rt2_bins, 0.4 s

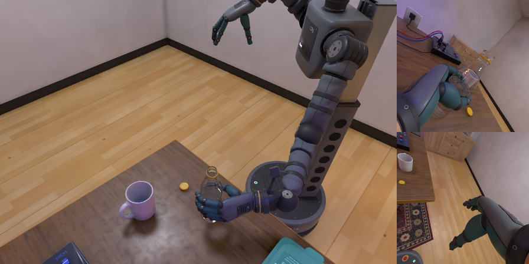R 378 31 353, 0 0 -100, 100 0 0, 96, tips 15 -12 123, 21 106 124, 4 106 125, -13 107 122, -28 104 102. L 488 475 111, 74 -64 -21, -67 -74 -8, 36, tips 16 -21 123, 20 -72 124, 4 -71 125, -13 -74 121, -28 -78 109. Camera 522 954 769, -2 -74 -67, -100 3 0

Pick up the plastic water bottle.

0 128 128 128 128 128 128 0 128 128 128 128 128 128 128 128 128 128 128 128 128 128 128 139 136 142 158 151 148 200 128 128 128 128 128 128 128 128 128 128 128 128 128 128 128
